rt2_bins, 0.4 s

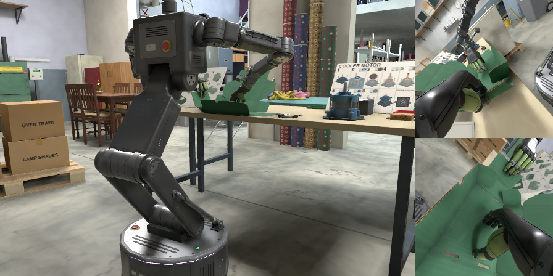R 465 -103 799, 1 -5 -100, 23 97 -4, 70, tips 15 5 125, 21 89 125, 4 89 125, -12 90 122, -28 91 108. L 495 166 871, -2 -24 -97, 12 96 -24, 0, tips 15 -38 124, 20 -51 125, 4 -53 125, -12 -52 122, -28 -50 109. Base. Camera -1125 -916 968, 83 53 -18, 54 -84 -1

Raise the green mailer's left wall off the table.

0 128 128 128 128 128 128 65 128 128 128 128 128 128 128 128 128 128 128 128 128 128 128 126 119 120 187 120 128 255 127 127 129 128 127 129 128 127 129 128 127 128 128 128 128 128 128 128
